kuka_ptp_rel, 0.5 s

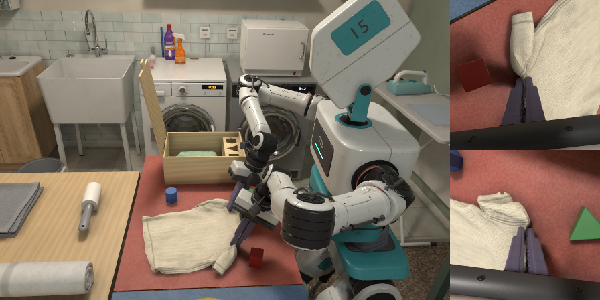R joints 100 22 -103 125 -109 78 0, 396 -31 20, 36 7 -93, -89 -28 -37, 4. L joints 111 39 -116 137 -110 70 172, 387 132 20, 37 -4 -93, 88 -31 36, 4. Torso joints 315. Base. Camera 446 893 773, -2 -87 -50, -100 0 3

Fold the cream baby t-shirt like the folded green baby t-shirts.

R: PTP_REL {A1 0.43, A2 0.04, A3 0.45, A4 0.07, A5 0.68, A6 0.25, A7 -0.15}
R: GRIP(22.5)
L: PTP_REL {A1 0.48, A2 0.23, A3 0.42, A4 0.15, A5 0.78, A6 0.24, A7 -0.34}
L: GRIP(21.9)
